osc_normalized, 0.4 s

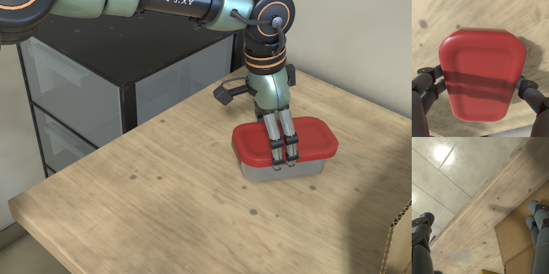R 621 16 151, 0 0 -100, 0 100 0, 126, tips 0 -75 146, 12 74 147, -12 74 147. L 556 584 65, 21 3 -98, -16 99 0, 91, tips 0 56 146, 12 -53 147, -12 -52 147. Camera 382 -16 548, 8 78 -62, 100 -6 5

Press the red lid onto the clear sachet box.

[0.003, 0.002, -0.003, 0.000, 0.000, 0.000, -1.00, 0.000, 0.000, 0.000, 0.000, 0.000, 0.000, 0.000, 0.000, 0.000, 0.008, 0.005, 0.044, 0.000, 0.000, 0.000, -0.51, 0.000, 0.262, 0.028, 0.000, -0.207, 0.015, 0.000, -0.201, 0.015]
